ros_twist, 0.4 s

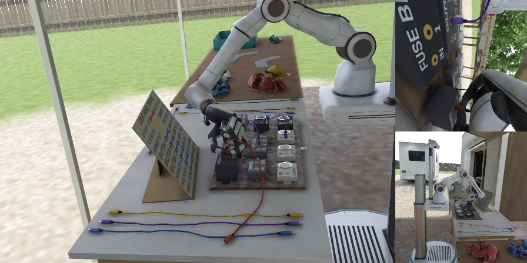R 529 375 87, 7 84 -54, -100 8 0, 0, tips 24 54 152, 26 82 156, 9 63 93, -14 60 82, -31 58 74. Base. Camera 318 1668 687, 21 -91 -36, -98 -18 -11

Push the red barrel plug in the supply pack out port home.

twist: {linear: {x: 0.001, y: 0.001, z: -0.001}, angular: {x: 0.00, y: 0.00, z: 0.00}}
gripper: {position: 0.009}
thumb: {thumb_x: -0.002, thumb_y: -0.022, thumb_z: 0.006}
index: {index_x: -0.002, index_y: 0.021, index_z: 0.007}
middle: {middle_x: 0.000, middle_y: -0.004, middle_z: 0.020}
ring: {ring_x: 0.000, ring_y: -0.005, ring_z: 0.019}
little: {little_x: 0.001, little_y: -0.004, little_z: 0.011}
cmd_vel: {linear: {x: 0.000, y: 0.000}, angular: {z: 0.000}}
